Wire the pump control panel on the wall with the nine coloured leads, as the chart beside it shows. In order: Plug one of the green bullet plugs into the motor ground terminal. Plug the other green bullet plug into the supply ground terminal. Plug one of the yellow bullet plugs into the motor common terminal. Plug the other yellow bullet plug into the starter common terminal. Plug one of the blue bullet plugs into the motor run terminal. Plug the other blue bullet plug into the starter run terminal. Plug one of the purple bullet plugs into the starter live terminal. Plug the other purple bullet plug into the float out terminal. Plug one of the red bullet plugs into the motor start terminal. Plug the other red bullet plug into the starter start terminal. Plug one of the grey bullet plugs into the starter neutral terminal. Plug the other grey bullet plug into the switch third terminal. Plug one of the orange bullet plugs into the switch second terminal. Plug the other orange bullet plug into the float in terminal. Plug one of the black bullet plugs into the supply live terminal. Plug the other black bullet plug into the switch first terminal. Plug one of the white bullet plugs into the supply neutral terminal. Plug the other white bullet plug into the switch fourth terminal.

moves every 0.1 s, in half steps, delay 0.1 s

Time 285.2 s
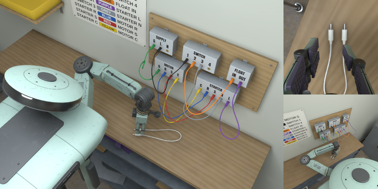C549 R491832478491600502512500599040e425780531

R497546497
R501556502
R504550505e500522503
R504540505e498514501
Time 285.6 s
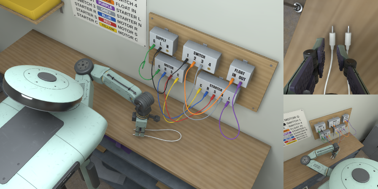C549 R491842477491600501512500599022e425785531

R503524503
R500514500
R500506500
hold
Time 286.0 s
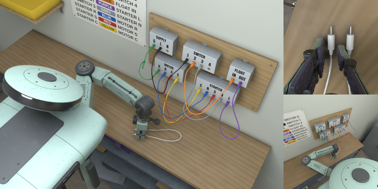C549 R491846478491600501512500599021e425787531

hold
R500504500500500500479
hold
hold
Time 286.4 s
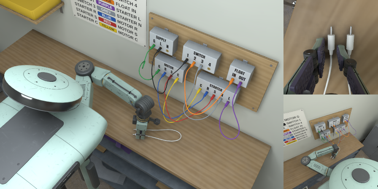C549 R491846478492600501512500599019e424787531

hold
hold
hold
hold
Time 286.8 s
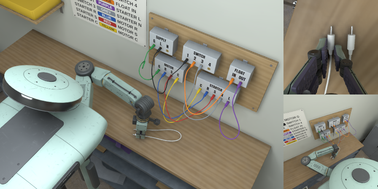C549 R491846477491600501512500599011e424787531

hold
hold
hold
R498492501501498504500
R496478498501496507500
